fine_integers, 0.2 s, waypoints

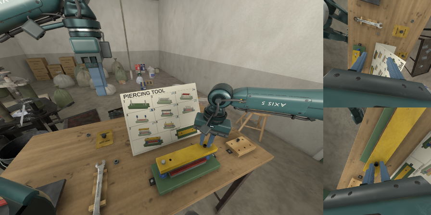R 440 -80 128, 0 0 -100, 20 98 0, 17. L 367 259 359, 0 0 -100, 82 57 0, 58. Base. Camera 116 21 474, 83 20 -53, 23 -97 0
44001,-8008,12782,3212,31213,49,1656,36675,25942,35928,14493,27819,11,5796,0,0,0

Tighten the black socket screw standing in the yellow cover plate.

44027,-8107,12682,-5113,30969,63,1656,36682,25936,35906,14492,27822,11,5795,4,4,0
